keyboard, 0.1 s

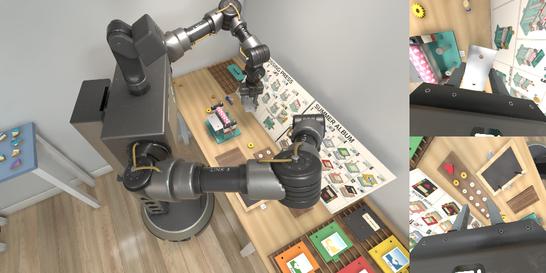R 311 817 369, -1 100 0, -100 -1 4, 40. L 201 873 779, 0 100 0, 100 0 9, 53. Base. Camera 1027, -3 84 54, 100 4 0

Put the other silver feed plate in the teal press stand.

R> r1 w1 L> w1 x10 B 0 0 -0.8
